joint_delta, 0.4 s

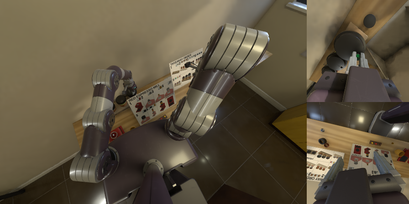R joints 50 -9 30 114 0 44 98, 242 -406 399, 0 0 -100, -53 84 0, 94. L joints -28 74 -12 78 0 39 -23, 512 -52 181, 1 0 -100, -79 -62 -1, 12. Torso joints 879. Base. Camera 0 -28 934, 42 -18 -89, -40 -91 0

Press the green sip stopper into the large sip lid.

R499502500498500501501500 L500509502492500496499488 B500500500
